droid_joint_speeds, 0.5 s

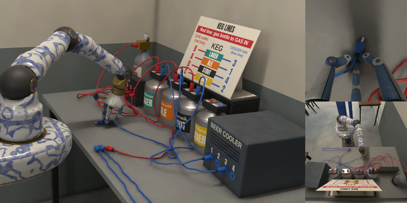R joints -53 71 -39 69 59 66 -51, 497 358 779, -21 18 -96, 62 79 2, 10, tips 0 -13 146, 10 6 147, -12 7 147. Torso joints 544. Base. Camera -122 -1206 1478, 45 83 -33, 89 -46 6

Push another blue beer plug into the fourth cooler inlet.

[0.00, 0.00, 0.00, 0.00, 0.00, 0.00, 0.00, 1.00, 0.000, 0.001, -0.001, -0.012, -0.007, 0.001, 0.011, -0.008, 0.000, 0.000, 0.000, 0.000, 0.000]
